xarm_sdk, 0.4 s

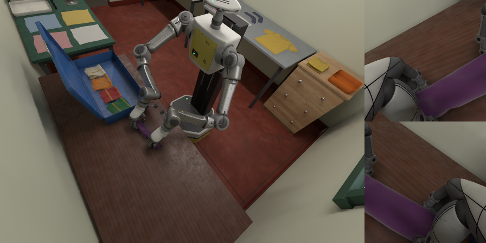R 701 118 798, -2 13 -99, 99 14 0, 35, tips 14 21 134, 26 72 136, 7 73 136, -11 44 71. L 682 272 799, 1 -12 -99, -99 -13 0, 35, tips 14 -22 134, 26 -73 135, 7 -74 136, -11 -43 71. Base. Camera 926 662 1776, -42 -35 -84, -78 61 14
right.set_servo_cartesian([700.9, 117.8, 798.1, 180.0, -7.3, 98.0])
right.set_gripper_position(290)
right.move_thumb(13.7, 21.3, 134.2)
right.move_index(26.0, 72.4, 135.7)
right.move_middle(7.0, 73.2, 135.5)
right.move_ring(-10.7, 43.8, 71.1)
left.set_servo_cartesian([681.9, 271.7, 799.0, 179.9, -6.8, -82.3])
left.set_gripper_position(288)
left.move_thumb(13.9, -22.1, 134.2)
left.move_index(25.9, -72.8, 135.5)
left.move_middle(7.2, -73.9, 135.6)
left.move_ring(-10.7, -43.2, 71.4)
base.move(0.0, 0.0, 0.0)

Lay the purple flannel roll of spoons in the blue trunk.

right.set_gripper_position(165)
right.move_thumb(14.8, 27.7, 134.3)
right.move_index(26.0, 62.9, 135.8)
right.move_middle(7.1, 64.4, 136.0)
right.move_ring(-10.8, 44.0, 70.3)
left.set_servo_cartesian([681.8, 271.8, 798.9, 179.9, -6.8, -82.3])
left.set_gripper_position(160)
left.move_thumb(15.0, -29.0, 134.3)
left.move_index(25.9, -63.8, 135.6)
left.move_middle(7.2, -64.7, 135.8)
left.move_ring(-10.7, -43.2, 71.5)
